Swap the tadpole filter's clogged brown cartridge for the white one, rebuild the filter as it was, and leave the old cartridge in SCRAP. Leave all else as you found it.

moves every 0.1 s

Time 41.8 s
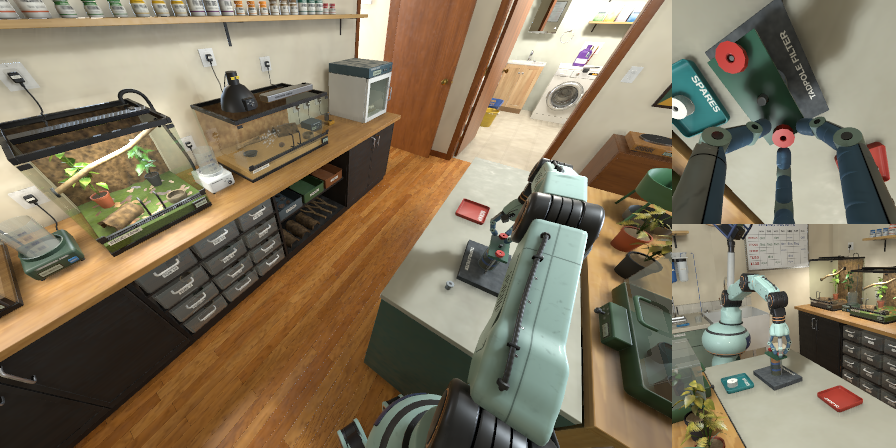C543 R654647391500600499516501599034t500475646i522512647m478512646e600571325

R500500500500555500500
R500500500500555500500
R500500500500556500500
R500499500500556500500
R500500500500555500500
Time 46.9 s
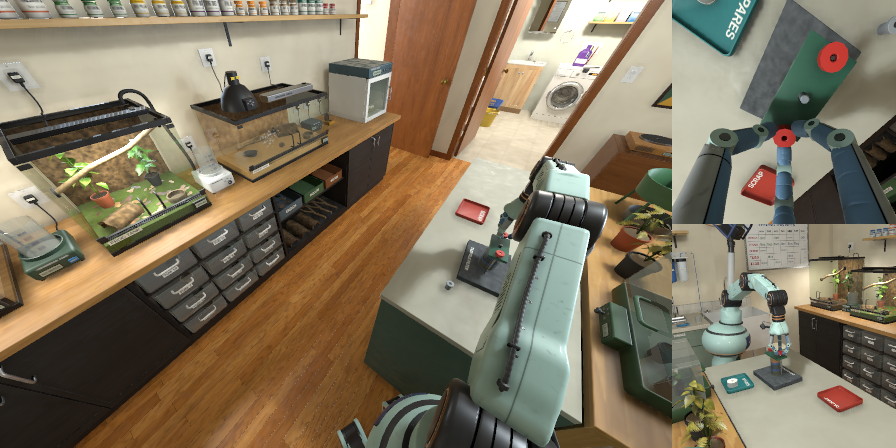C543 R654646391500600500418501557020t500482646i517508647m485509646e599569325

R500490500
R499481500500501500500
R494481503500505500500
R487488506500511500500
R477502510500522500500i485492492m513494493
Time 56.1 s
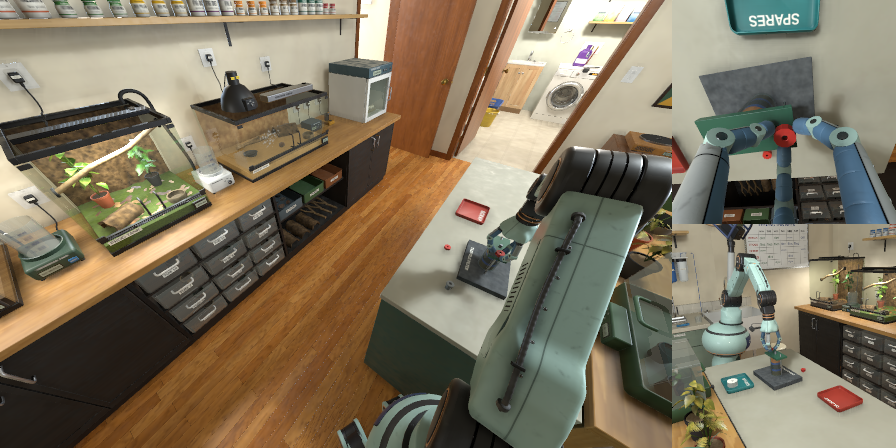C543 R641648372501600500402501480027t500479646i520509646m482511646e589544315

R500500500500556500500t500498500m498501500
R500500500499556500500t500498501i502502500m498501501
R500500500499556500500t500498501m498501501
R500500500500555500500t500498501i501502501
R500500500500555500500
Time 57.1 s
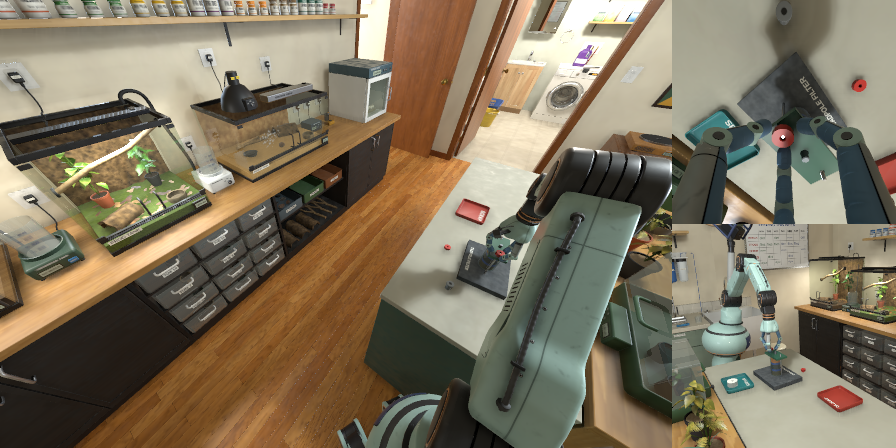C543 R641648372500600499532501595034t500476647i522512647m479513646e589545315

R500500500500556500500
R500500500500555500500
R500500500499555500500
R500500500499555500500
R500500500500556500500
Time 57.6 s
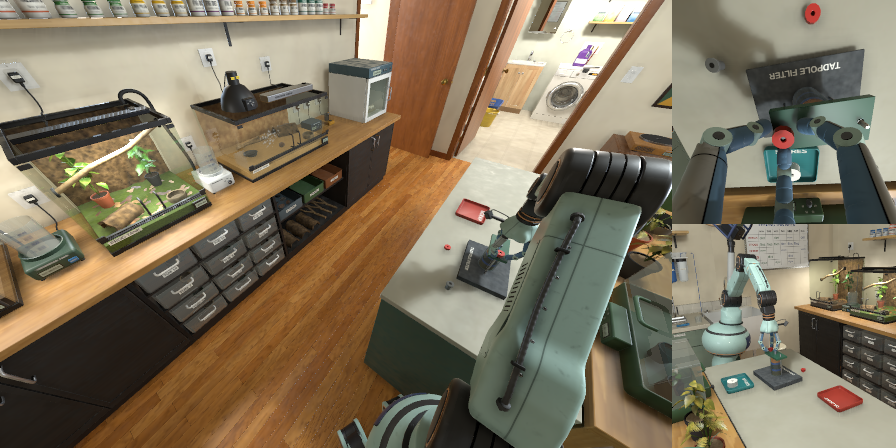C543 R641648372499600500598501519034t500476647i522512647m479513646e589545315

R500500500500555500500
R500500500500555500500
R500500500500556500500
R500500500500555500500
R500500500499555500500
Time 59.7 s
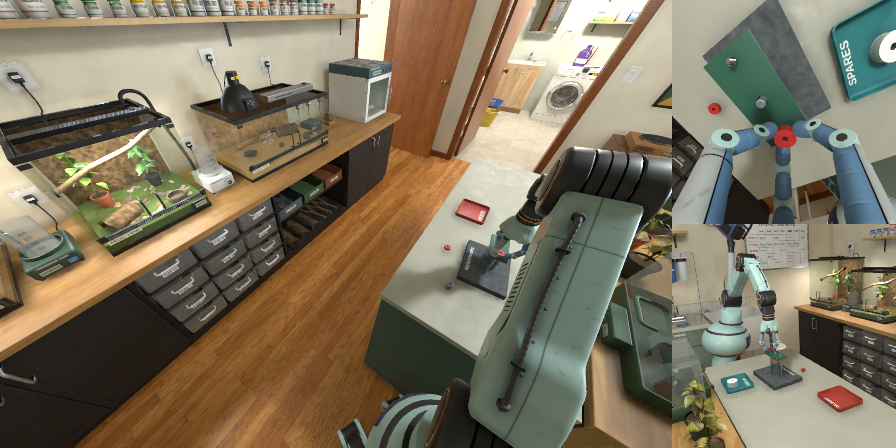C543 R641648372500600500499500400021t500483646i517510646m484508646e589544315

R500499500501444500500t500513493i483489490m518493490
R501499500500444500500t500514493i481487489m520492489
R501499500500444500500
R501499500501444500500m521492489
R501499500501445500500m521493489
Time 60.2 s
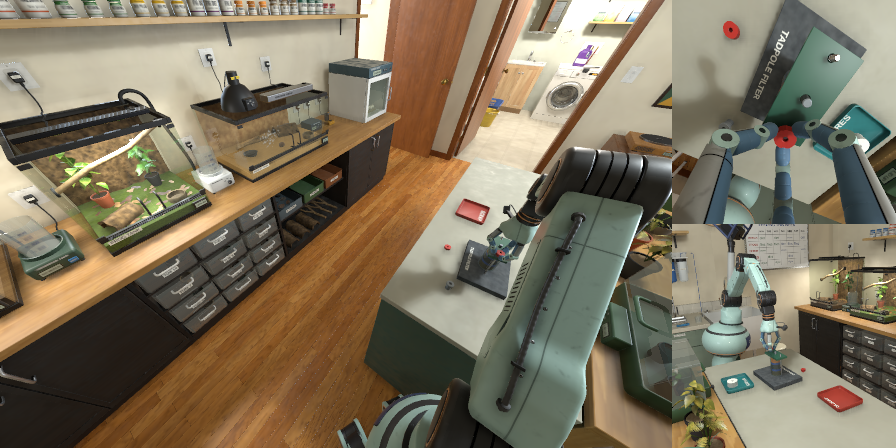C543 R641648372499600500587501450020t500484646i516510646m483508646e589544315

R501499501500445500500
R501499501500445500500
R501499501501444500500
R501499502501445500500
R501499502500444500500i482487489m522494489
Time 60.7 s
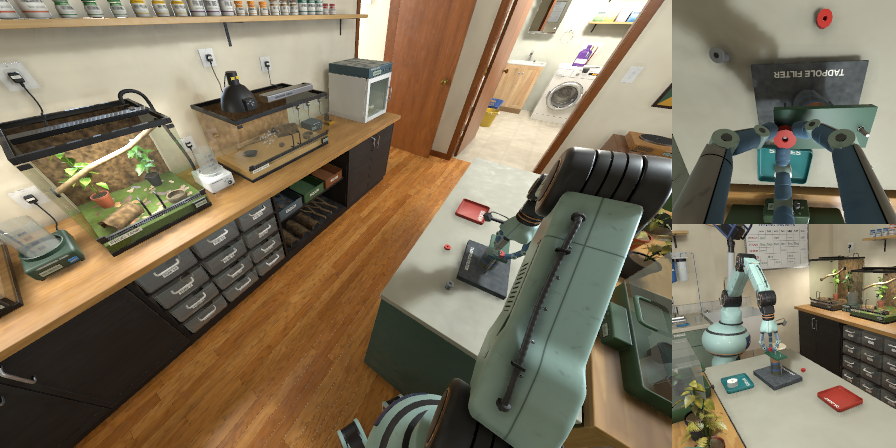C543 R641648372499600500587501550020t500483646i516509646m483508646e589544315

R501499502500445500500
R500499502501444500500
R500499502501444500500
R500499502500444500500
R499499502500445500500
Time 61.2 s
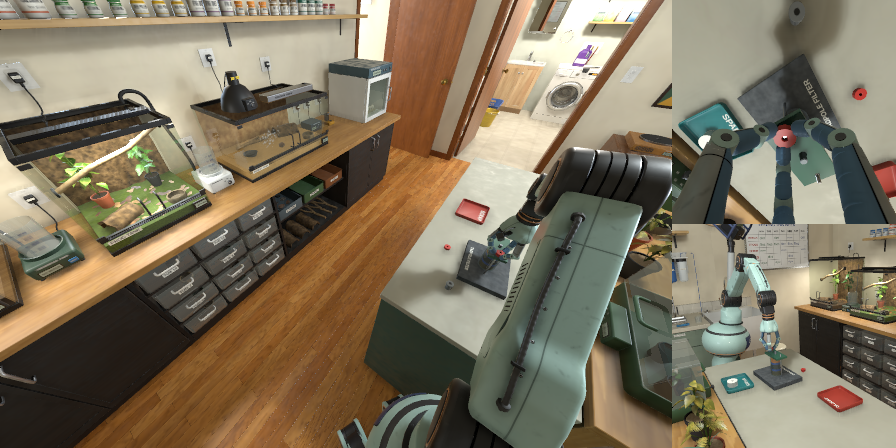C543 R641648372500600499500501600020t500483646i517508646m485508645e589545315

R499499502501444500500i481489489m520495490
R499499502501445500500
R499499501500445500500
R499499501500444500500
R499499501500444500500
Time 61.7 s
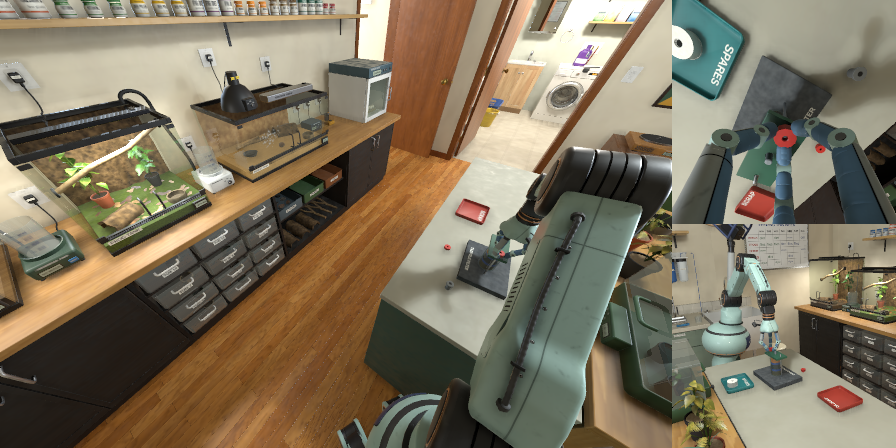C543 R641648372501600499413501550020t500483646i518508646m485509645e589544315

R499499501501444500500
R498499501501444501500
R499499500500445500500i479491488m519493490
R499499500500448500500t500512495i483493492m514494493
R499499500500465500500t500504499i494498498m505497498
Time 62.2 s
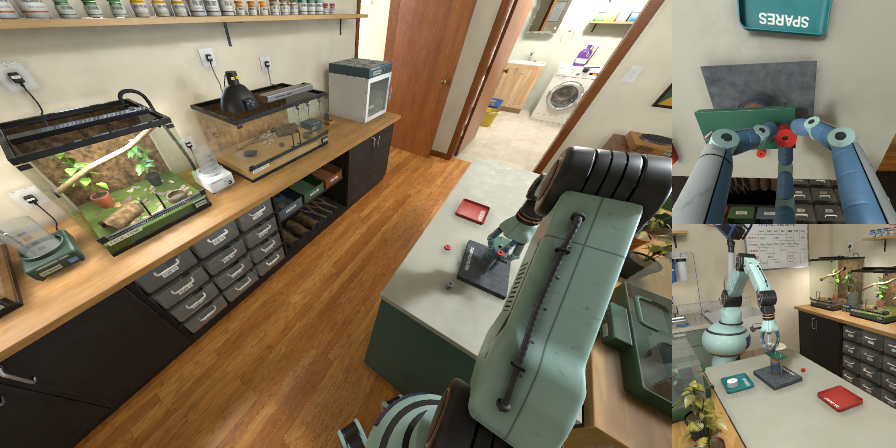C543 R641648372501600500412501452020t500483646i518507646m486510646e589544315

R499499499500489500500t500499500i501500500m499500500
R500499499500519500500t500497500i503501500m497502500
R500500500500543500500t500495499i504502499m496503499
R500500500500554500500
R500500500500556500500t500497500i501502500m498501500
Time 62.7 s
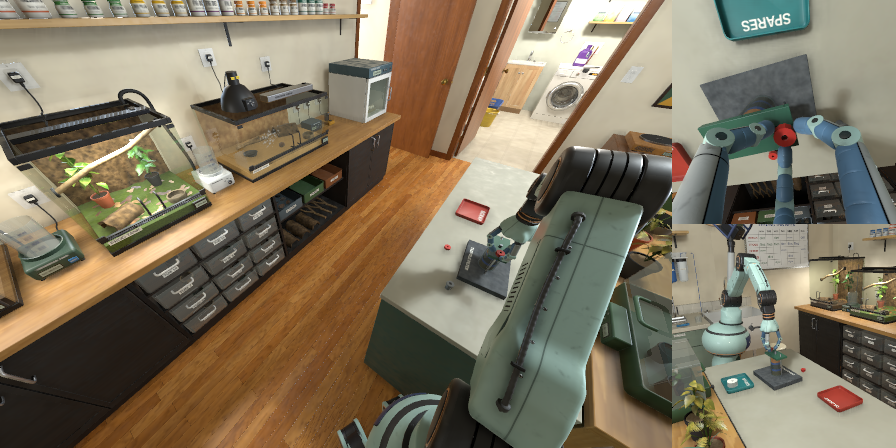C543 R641648372501600500400501491029t500478646i522509646m482512645e589544315

R500500500500556500500t500498501i500502501m498500501
R500500500500555500500t500498501i499502501m498500501
R500500500499555500500m498500501
R500501500499556500500i500501500
R500501501500555500500i500501500
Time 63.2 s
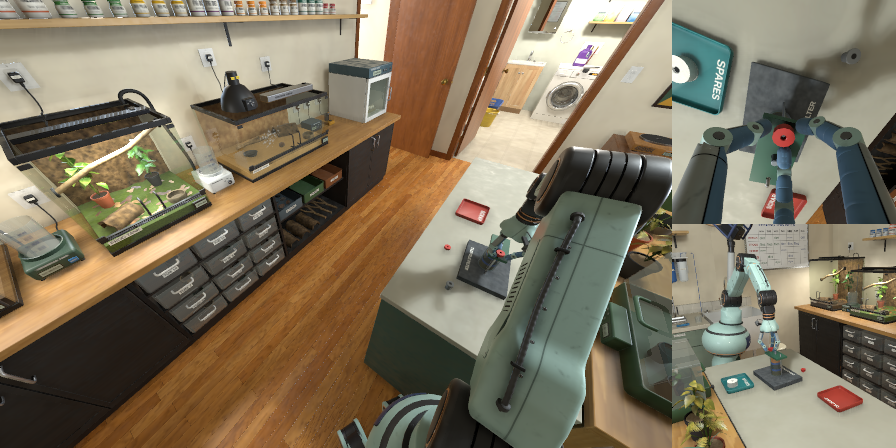C543 R641648372501600499443501582033t500475647i522512647m479512646e589544315

R500500500500555500500
R500500500500556500500
R500500500500556500500
R500500500500555500500
R500500500500555500500
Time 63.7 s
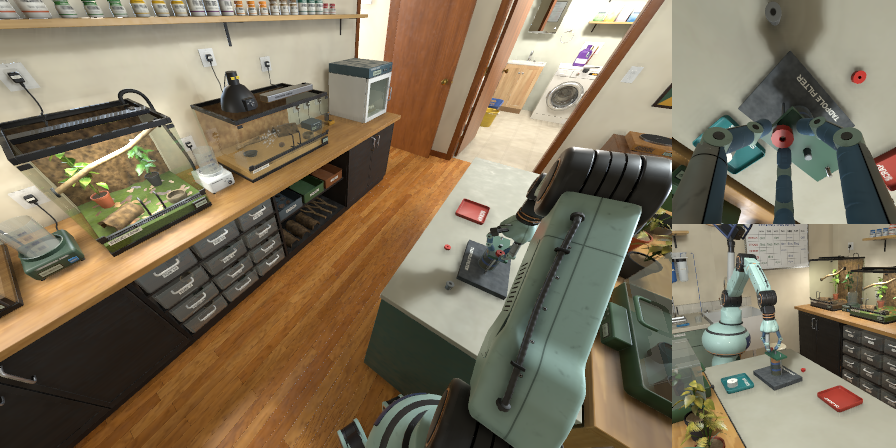C543 R641648372500600500542500591033t500475647i522512647m479512647e589544315

R500500500499556500500
R500500500499555500500
R500500500500555500500
R500500499500555500500
R500500499500555500500
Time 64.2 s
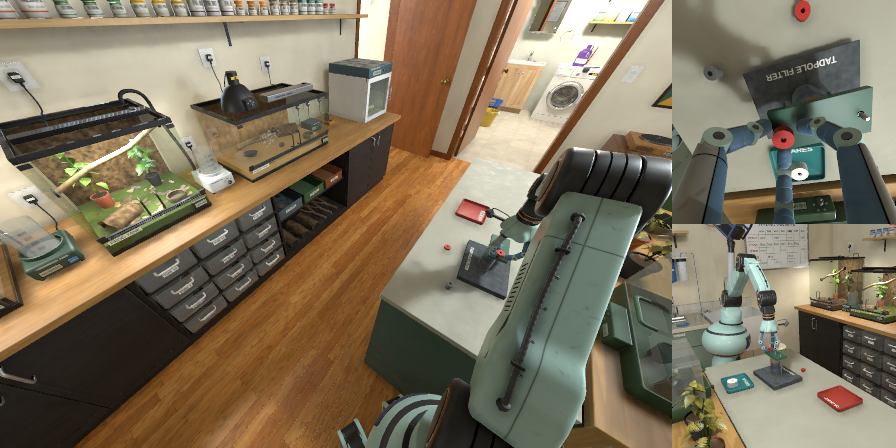C543 R641648372499600500600501509033t500475647i522512647m479512647e589545315

R500500500500555500500
R500500501500556500500
R500500500500556500500
R500500500500555500500
R500499500499556500500
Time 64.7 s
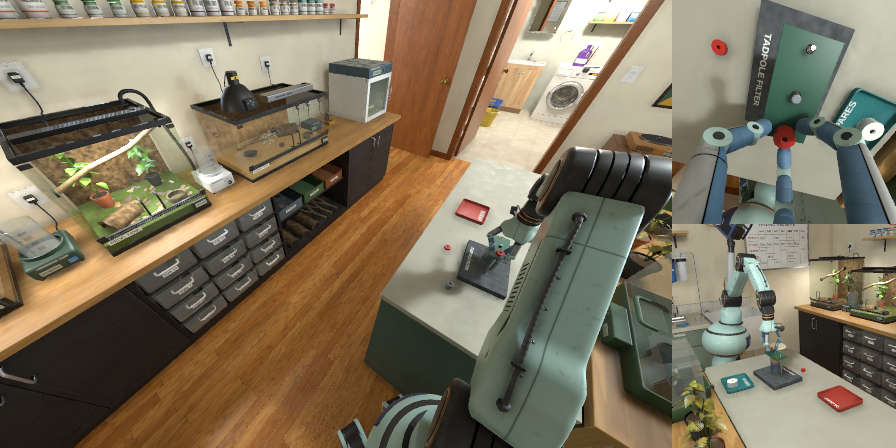C543 R641648372499600501557501418033t500475647i522512647m479512647e589544315

R500500500499555500500
R500500500500555500500
R500500500500555500500
R500500500499552500500t500505500i495497500m504497500
R500500500499535500500
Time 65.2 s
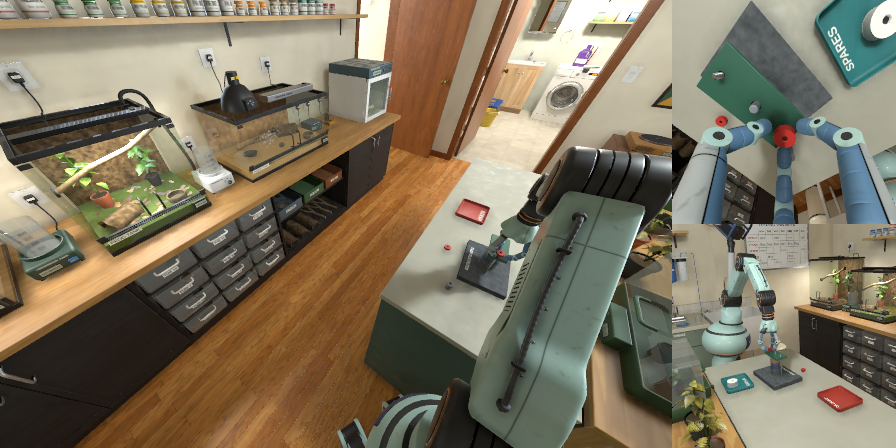C543 R641648372500600501460501409032t500476647i521512647m479512647e589544315

R500500500500515499500t500506500i495497500m504497500
Rt500506500i495497500m505498500
Rt500505500i499500500m505498500
Rt500503499i495498498m504498499
Rt500509495i487493493m511494494
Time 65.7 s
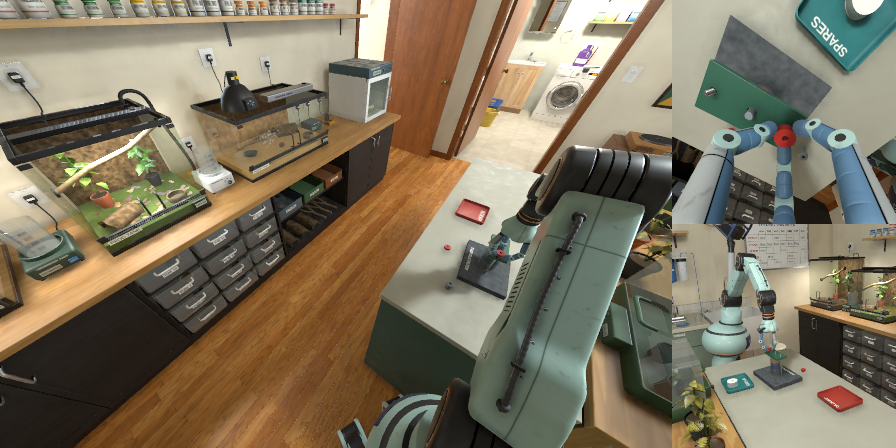C543 R641648372501600501448501415022t500482647i517510647m484510647e589544315

R500501500500496501500t500512494i483490491m515491491
R500500500500477501500
R500500500500456500500m514492492
R500500500500446500500i485491492
R500499500501445500500t500512494i484490491m516492491
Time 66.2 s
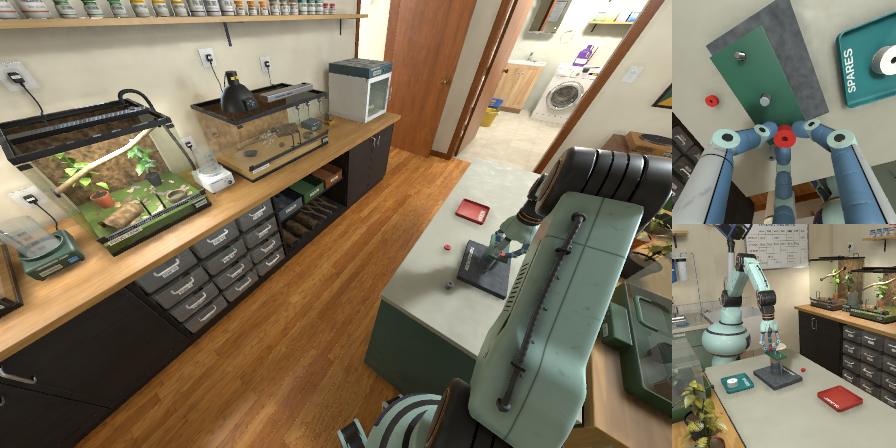C543 R641648372500600500511500401020t500483647i516509647m484509647e589544315

R500500500501445500500t500514493i482489489m518491489
R500500500501444500500t500516492i480488488m520489488
R500499501500444500500
R500499501500444500500m520490488
R500499501501444500500t500515492
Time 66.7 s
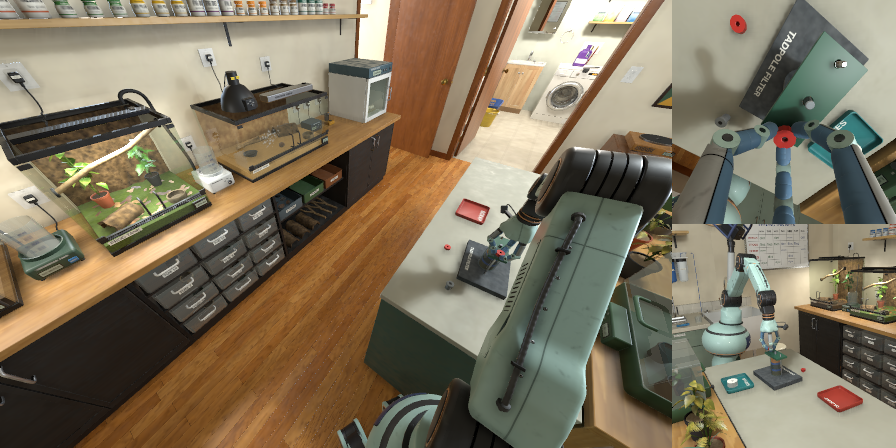C543 R641648372499600500591501460019t500483646i515510646m484508646e589544315

R501499500501444500500
R501499501500445500500
R501499501500444500500
R500499501501444500500
R500499501501444500500
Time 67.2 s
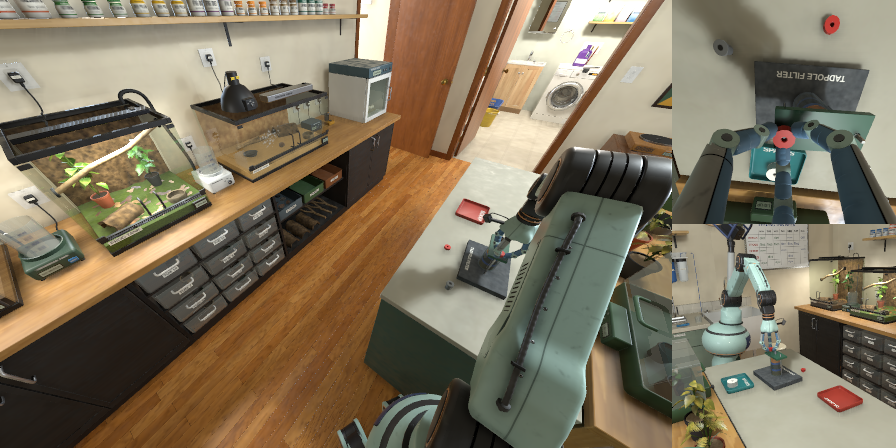C543 R641648372499600500581501559019t500483646i515509646m484508646e589544315

R500499501500445500500t500516492i482488489m521491488
R500499501500444500500
R500499501500444500500
R500499501501445500500
R500499501501445500500
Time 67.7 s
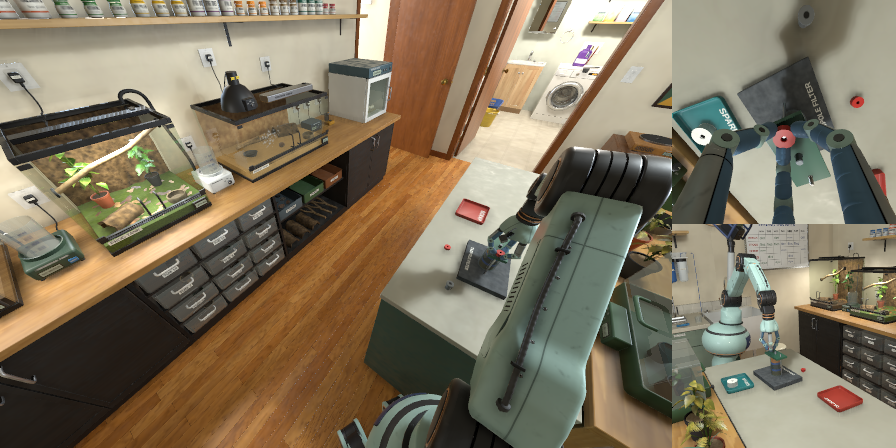C543 R641648372500600500490500599019t500483646i516508646m484508646e589544315

R500499501500445500500
R500499502500444500500
R500499502501444500500
R500499501501444500500
R499499501500445500500
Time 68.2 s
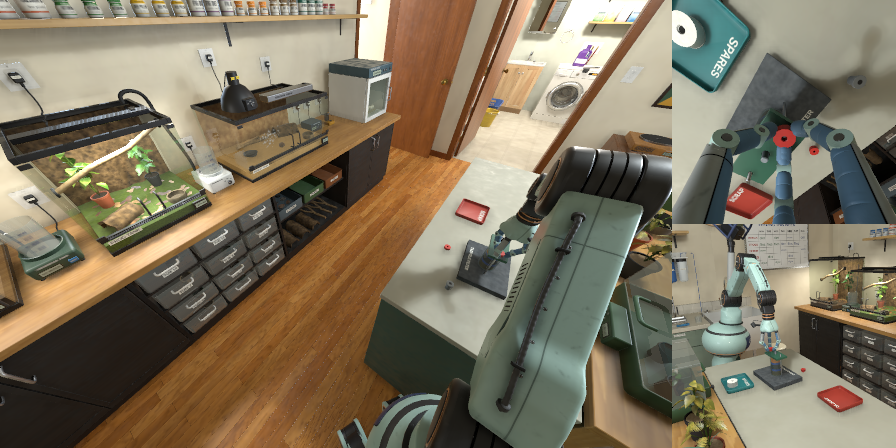C543 R641648372501600500409501541019t500483646i516508647m485509646e589544315

R499499501500445500500
R499499501501445500500
R500499501501444500500
R500499500500448500500t500512494i484492491m514492492
R500499500500466500500t500504499i494497498m505497498
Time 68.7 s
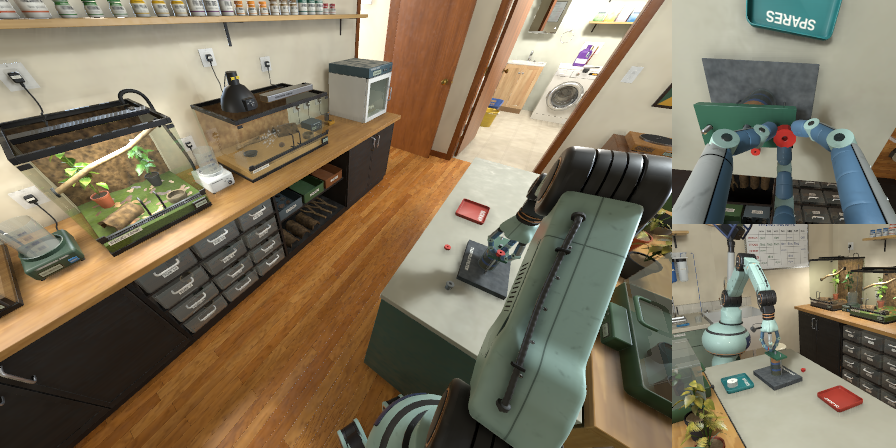C543 R641648372501600500415501447020t500483646i517509647m485509646e589544315

R500499500500489500500t500499500i501500500m499500500
R500499500500519500500t500496500i503501500m497501500
R499500500500543500500t500495500i504502500m496502500
R500500500500554500500t500493500i504504500m494503500
R500500500500556500500t500496500i503503499m496502500
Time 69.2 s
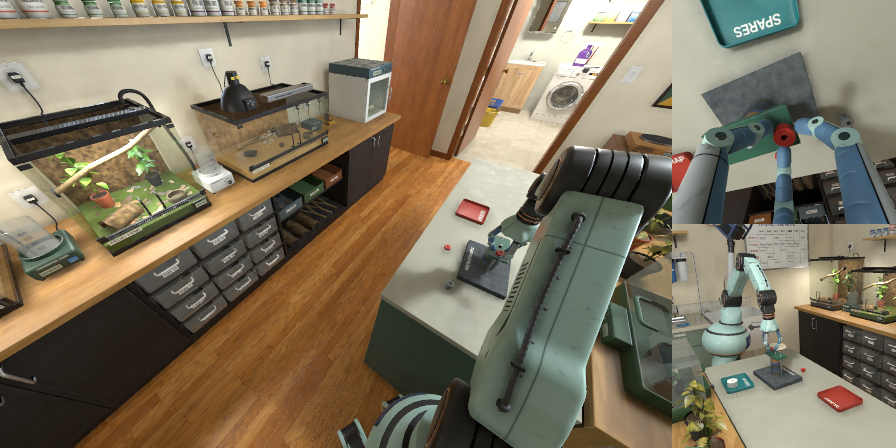C543 R641647372501600500400501502032t500476647i521511647m480512646e589544315

R500500500500555500500i501502499
R500500500500555500500
R500500500499555500500
R500501500499556500500
R500501501500555500500
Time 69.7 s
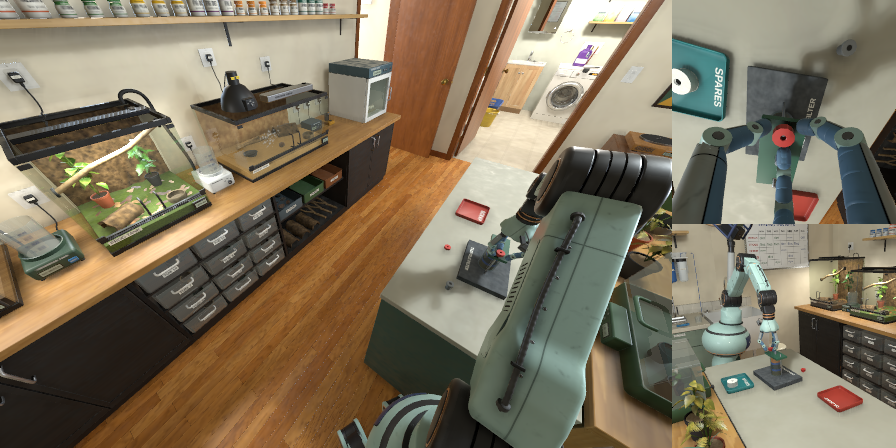C543 R641648372501600499452501588034t500475647i522513646m478512646e589544315

R500500500500555500500
R500500500500555500500
R500500500500556500500
R500500500500555500500
R500500500499556500500
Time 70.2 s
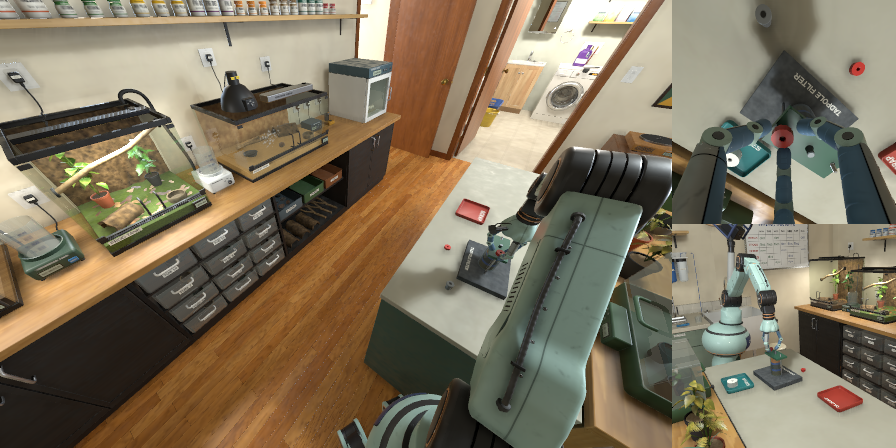C543 R641647372500600500551500586034t500475647i522513646m478512646e589544315

R500500500499556500500
R500500500500555500500
R500500499500555500500
R500500499500555500500
R500500500500555500500
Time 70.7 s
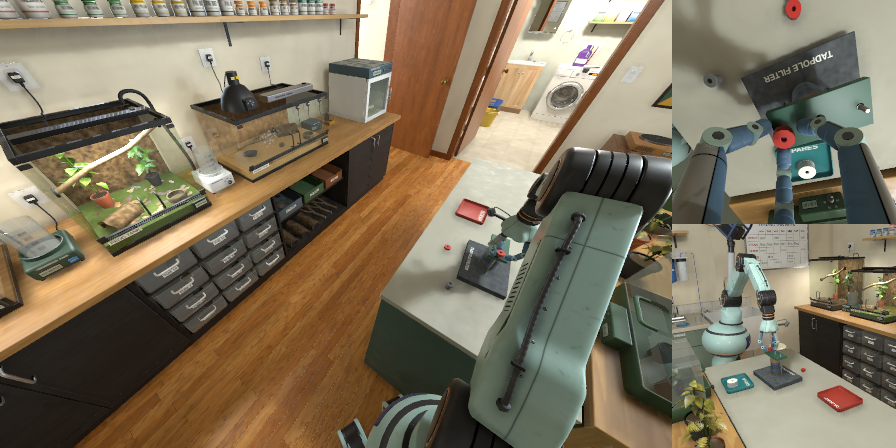C543 R641648372499600500600501499034t500475647i522513646m478512646e589544315

R500500500500556500500
R500500500500556500500
R500500500500555500500
R500500500499555500500
R500500501499555500500
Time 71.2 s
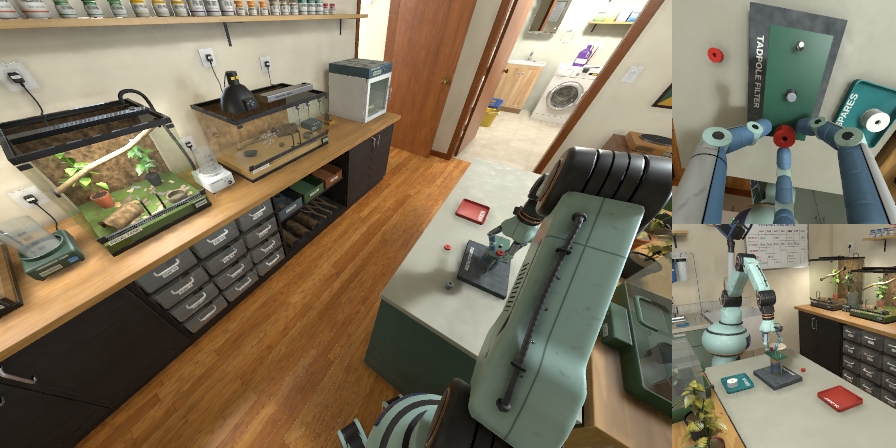C543 R641648372499600500548501413034t500475647i522513646m478512646e589544315

R500500501500555500500
R500500500500555499500
R500500500499556500500
R500500500500552500500t500505500i496498500m504498500
R500500500500534500500
